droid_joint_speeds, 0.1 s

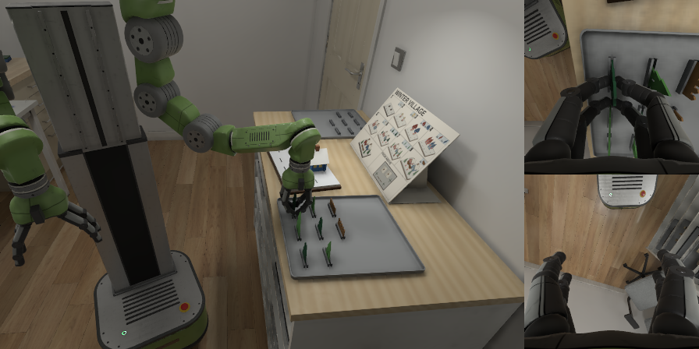R joints -14 -49 90 78 105 165 29, 367 -125 1006, 0 0 -100, 0 100 0, 126, tips 18 -74 147, 18 74 147, -18 74 147, -18 -74 147. L joints 42 -8 54 61 129 136 -26, 395 483 901, 0 0 -100, 38 92 0, 1, tips 19 9 147, 18 -8 147, -18 -8 147, -18 6 147. Torso joints 774. Base. Camera 982 42 1524, -72 40 -57, 46 89 3

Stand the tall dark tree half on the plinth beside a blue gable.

[0.00, 0.00, 0.00, 0.00, 0.00, 0.00, 0.00, 0.00, 0.000, 0.000, 0.000, 0.000, 0.000, 0.000, 0.000, 0.000, 0.000, 0.000, 0.000, 0.000, 0.00, -0.04, 0.21, -0.05, -0.16, 0.23, -0.16, 1.00, 0.000, -0.078, -0.053, 0.000, 0.106, -0.083, 0.000, 0.106, -0.086, 0.000, -0.103, -0.086, 0.000, 0.000, 0.000, 0.00]
